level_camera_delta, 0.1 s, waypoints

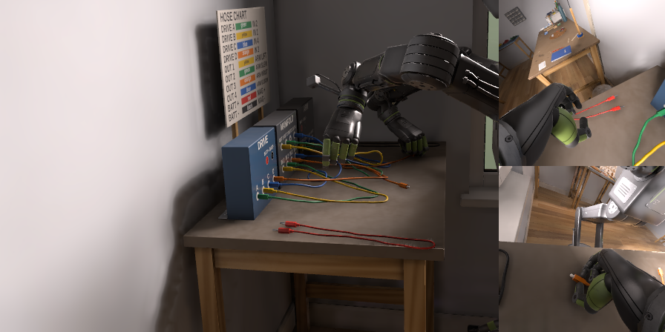R 496 505 1872, 15 98 12, 63 0 -78, 5, tips 19 30 107, 19 57 109, 6 43 68, -10 40 60, -21 40 55. L 151 366 1318, -23 97 8, 31 0 95, 9, tips 18 -30 106, 18 -65 108, 7 -43 74, -10 -40 66, -22 -39 59. Base. Camera 504, -2 26 97, 100 7 0

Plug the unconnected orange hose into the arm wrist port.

R499502501499500501509t499495500i499509499m500500502r500500503l500499502 L500500499500500499501t499500500i501500500m500500500r500500500l500500500 B500500500
